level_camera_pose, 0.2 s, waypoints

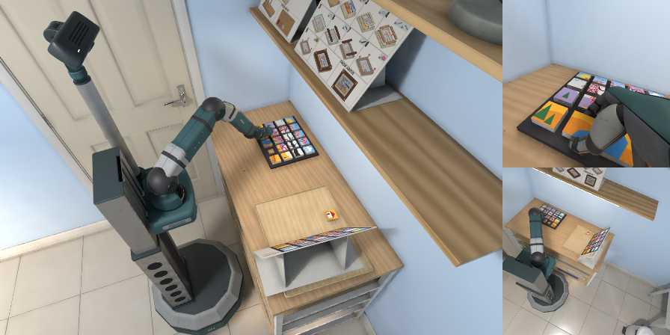R 3 1197 1268, -17 85 49, 95 2 31, 30, tips 16 15 125, 15 76 126, 7 44 67. Base. Camera 1227, -4 76 65, 100 6 0
R501799567483585549595502531030t500500500i500500500m500500500 B500500500

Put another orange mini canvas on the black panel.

R501800567484585551595500531016t500505500i500495499
